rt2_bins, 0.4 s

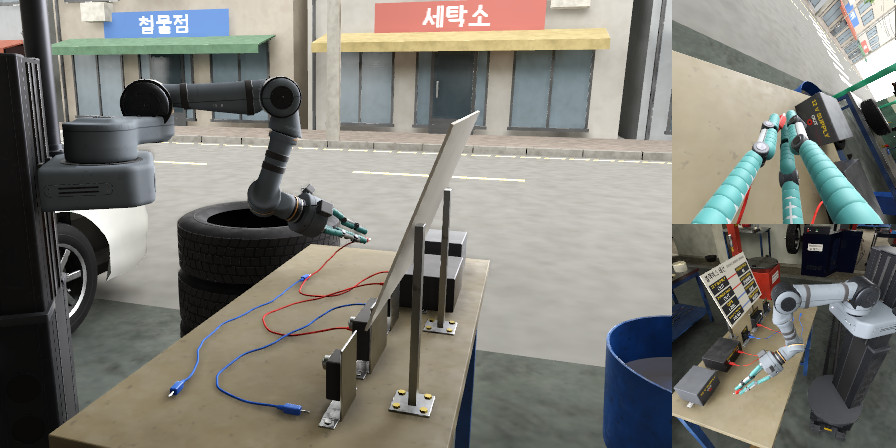R 664 157 77, 89 18 -42, 41 9 91, 14. Base. Camera 154 -1252 461, 29 93 -23, 95 -30 1

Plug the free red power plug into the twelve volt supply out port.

0 148 121 123 128 127 69 254 128 128 128
